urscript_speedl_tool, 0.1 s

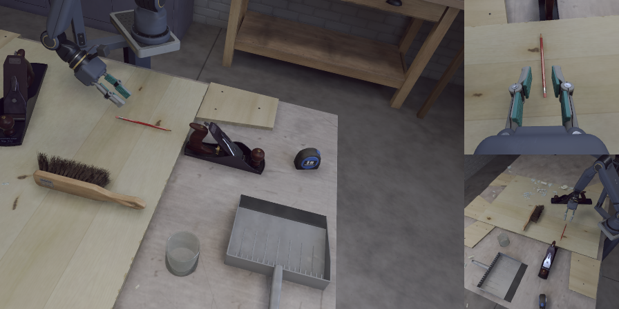R -217 713 855, 77 61 -18, -24 1 -97, 32. Camera 820, 11 72 68, 99 -14 0

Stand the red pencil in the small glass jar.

speedl(in_tool([-0.010, 0.003, -0.003, 0.00, 0.00, 0.00]), a=5)
rq_move(170)
